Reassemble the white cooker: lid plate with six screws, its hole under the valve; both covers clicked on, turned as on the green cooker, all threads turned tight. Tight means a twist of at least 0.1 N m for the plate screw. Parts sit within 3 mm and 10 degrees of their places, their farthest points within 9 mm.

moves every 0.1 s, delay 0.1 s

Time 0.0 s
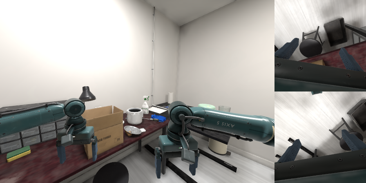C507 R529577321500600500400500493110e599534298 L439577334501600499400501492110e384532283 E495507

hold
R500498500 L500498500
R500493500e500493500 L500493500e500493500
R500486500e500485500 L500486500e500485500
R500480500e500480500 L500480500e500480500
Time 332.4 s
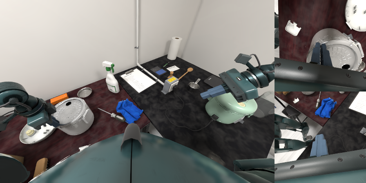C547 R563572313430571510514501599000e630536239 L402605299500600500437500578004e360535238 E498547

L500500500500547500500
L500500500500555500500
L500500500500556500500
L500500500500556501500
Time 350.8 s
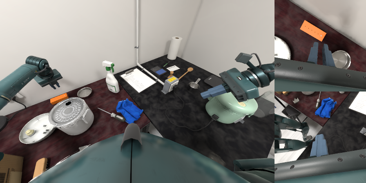C547 R563571313430571510514501599000e630536239 L359610367469593521558501582013e378561281 E498547

L486523512503485503500
L490526509502490502500
L493530506
L497532503
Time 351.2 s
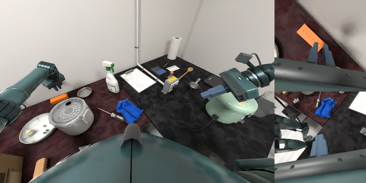C547 R563571313430571510514501599000e630536239 L353620373462591516539500592013e388563290 E498547

L499532501
L500521500
L500508500
hold
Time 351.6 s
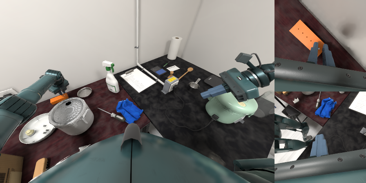C547 R563571313430571510514501599000e630536238 L352632373461591516539500592013e394566294 E498547

hold
hold
hold
L500502500
L500504500
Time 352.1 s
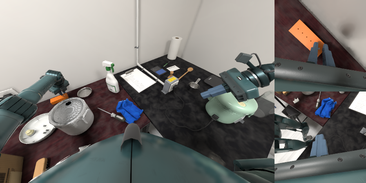C547 R563571313430571510514501599000e630536239 L352633373461591517539500592013e394566294 E498547

L501505500
L500504499
L500504499
L500504500
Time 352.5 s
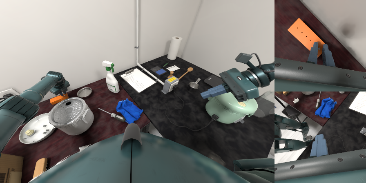C547 R563571313430571510514501599000e630536239 L352635373461591517539500592013e395567294 E498547

L500503500
L500502500
L500503500
L500500500
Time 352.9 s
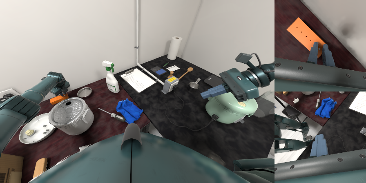C547 R563571313430571510514501599000e630536239 L352636373461591517539500592013e395567295 E498547

hold
hold
hold
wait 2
L500500500500500500497
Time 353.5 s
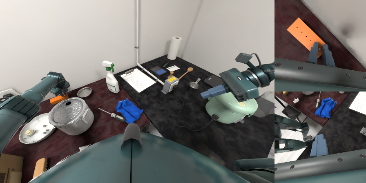C547 R563571313430571510514501599000e630536239 L352635373461591517539500592013e396567295 E498547

hold
L500500500500499500497
hold
L500500500500500500497
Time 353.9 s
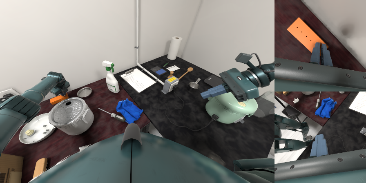C547 R563571313430571510514501599000e630536239 L352635373461591516538500592005e396567295 E498547

hold
hold
hold
L500498500
L500496500500500500507
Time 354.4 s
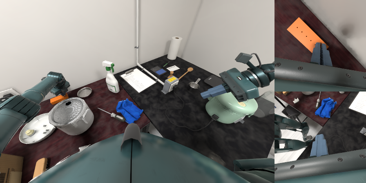C547 R563571313430571510514501599000e630536239 L352635373461591516538500592004e396567295 E498547

L500495500
L500493500
L500491500
L500490500
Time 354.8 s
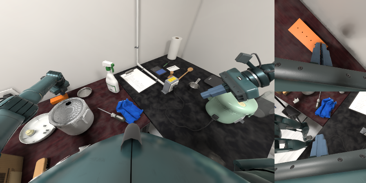C547 R563571313430571510514501599000e630536239 L352633373461591516538500592004e394566294 E498547

L500487501
L500484500500501500500
L506482495500508500500
L512482488500515500500
